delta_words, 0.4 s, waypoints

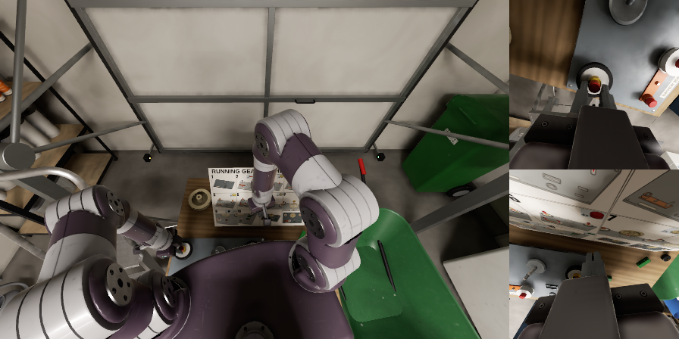R 25 760 317, 0 100 0, 93 0 37, 2. L -305 815 188, 9 100 2, 15 1 -99, 24. Base. Camera 895, 0 82 58, 100 0 0

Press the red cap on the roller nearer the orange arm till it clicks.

R away 1 tipaway 0 open 4 L right 2 up 15 tipleft 2 open 11 B500500500
